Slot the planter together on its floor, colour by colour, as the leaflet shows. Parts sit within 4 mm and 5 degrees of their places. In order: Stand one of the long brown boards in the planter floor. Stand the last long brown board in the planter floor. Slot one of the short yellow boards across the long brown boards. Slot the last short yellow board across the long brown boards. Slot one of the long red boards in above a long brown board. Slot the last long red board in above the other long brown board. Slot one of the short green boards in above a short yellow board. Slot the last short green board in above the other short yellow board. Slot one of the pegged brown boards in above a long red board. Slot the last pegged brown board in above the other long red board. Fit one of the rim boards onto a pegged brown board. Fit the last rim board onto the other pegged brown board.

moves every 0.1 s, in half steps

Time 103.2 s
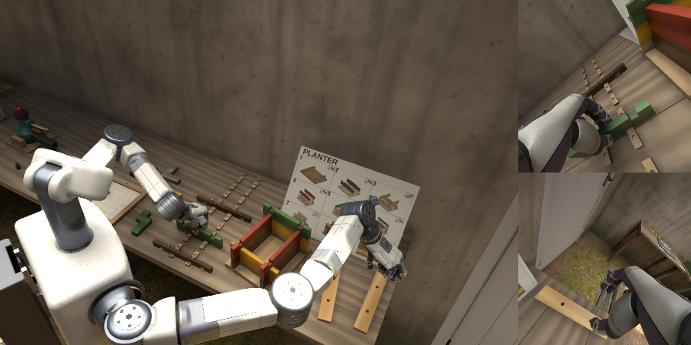C540 R596750440500600500588500452054t515512624i524581625m506581625r490540566l478539559e523705385 L455777502500600500452500412009t515466625i524443626m506442625r490460565l479461559e386712538

L500498500t503472488i497515494m499511494l501500497
L500482500t503473489r500500497
L500460500r500500497l501499497
Re502500499 L502430499i496515494e497458502
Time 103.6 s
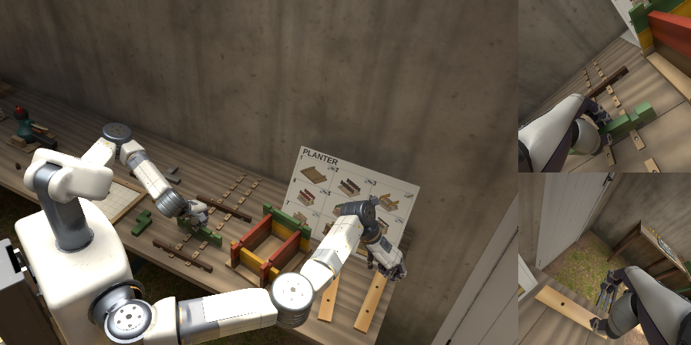C540 R596750440500600500588500452054t515512624i524581625m506581625r490540566l478539559e523705385 L455773502500600500452500412008t514466624i525443626m505442625r490460561l479460556e385710538

Re502500499 L502408496r500500497l500500498e501446502
L514392488m500511495l500500498e515440497
L530392476t504474489r500499497l500500498e537442491
L551408458501506502500
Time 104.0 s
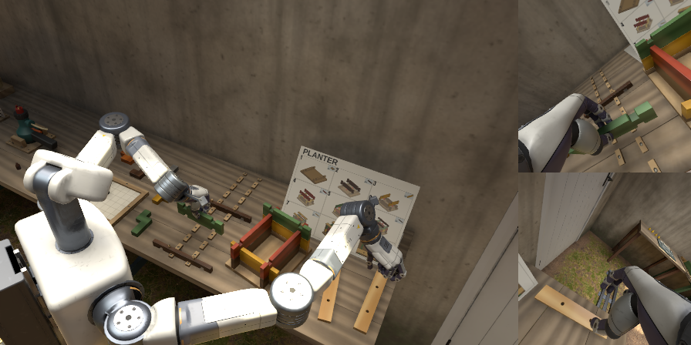C540 R596750439500600500588500452054t515512624i524581625m506581625r490540566l478539559e523706385 L457755499500600500452500412008t514466624i525443626m506442625r491460559l479460553e388700538

L569424446501508502500l500499498
L582444436500510500500r499499498
L589460432500510500500e602458454
L591474428500510500500e599450446
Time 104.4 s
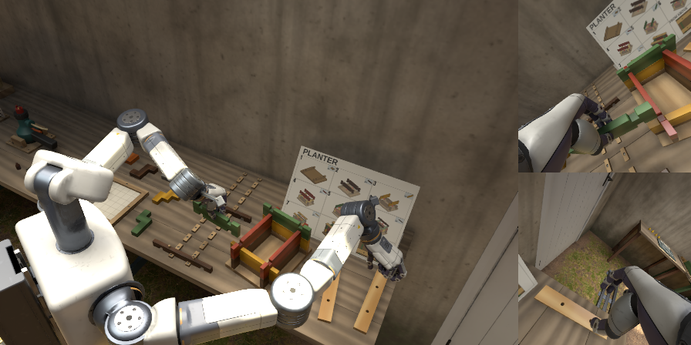C540 R596750439500600500588500452054t515512624i524581625m506581625r490540566l478539559e523706385 L472743488500600500446500416008t514465624i525443626m506441625r490458556l478459551e406692531

L593482427500510500500e598458438
L594492425499510498500e592482437
L593500427499510498500
L591504428499510498500
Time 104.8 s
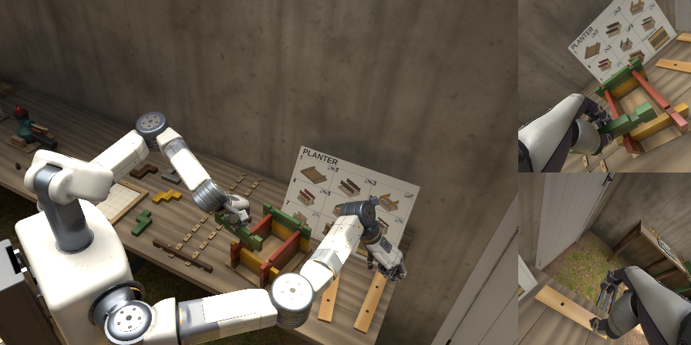C540 R596750439500600500588500452054t515512624i524581625m506581625r490540566l478539559e523706385 L492741471499600500440500420008t514465624i525443626m506441625r490458556l478459551e425687519

L581510435500510500500t505474489r500499500l500499499
L558520454
L533526474
L513520491499502498500
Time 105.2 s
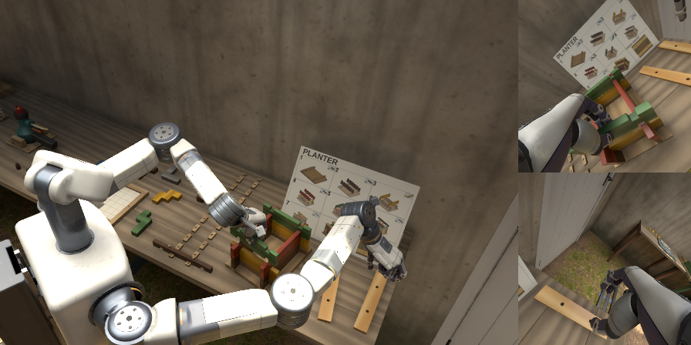C540 R596750439500600501588500452054t515512624i524581625m506581625r490540566l478539559e523706385 L503745463499600500437500422008t514465624i525443626m506442625r490457556l478458551e436690509

hold
hold
L498500501
hold
L500502500502496499500
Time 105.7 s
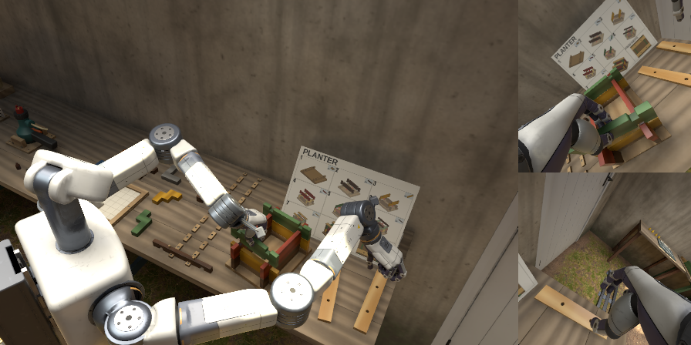C540 R596750439500600501588500452054t515512624i524581625m506581625r490540566l478539559e523706385 L503745463499600500437499423008t514465624i525443626m506442625r490457556l478458551e436690509

L498502501500488497500
L500504500500486497500e507496490
L500508500
L500512500
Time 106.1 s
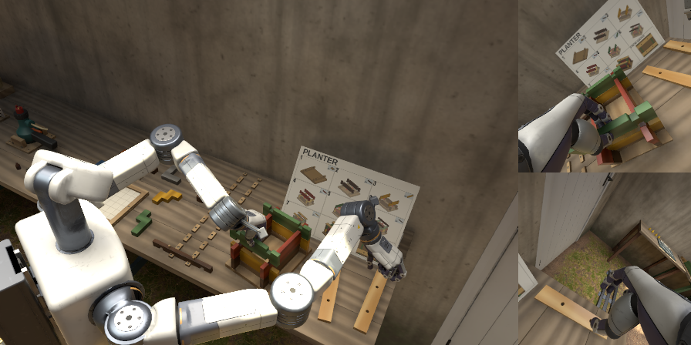C540 R596750439500600500588500452054t515512624i524581625m506581625r490540566l478539559e523706385 L503746463501600500442501418008t514465624i525443626m506442625r490457556l478458551e437690508

L500518500
L500522500t506474489i495516494
L500524500
L500520500
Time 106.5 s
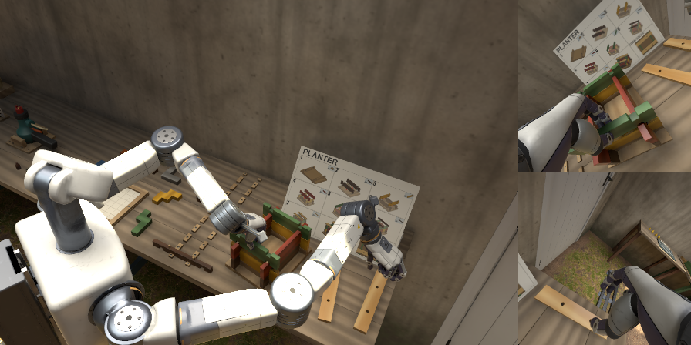C540 R596750439500600500588500452054t515512624i524581625m506581625r490540566l478539559e523706385 L503750463501600500442501418008t514465624i523443626m506442625r490457556l478458551e437692508

hold
hold
L502502499
L503502498
hold
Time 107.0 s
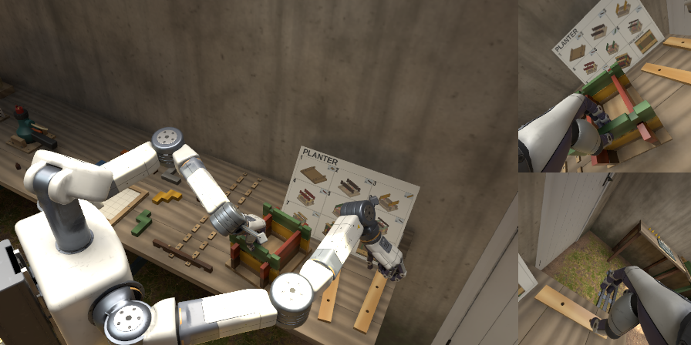C540 R596750439500600501588500452054t515512624i524581625m506581625r490540566l478539559e523706385 L503751463501600500442501418008t514465624i523443626m506442625r490457556l478458551e437693507

L503504498500502500500
L503504498
L503504498
hold
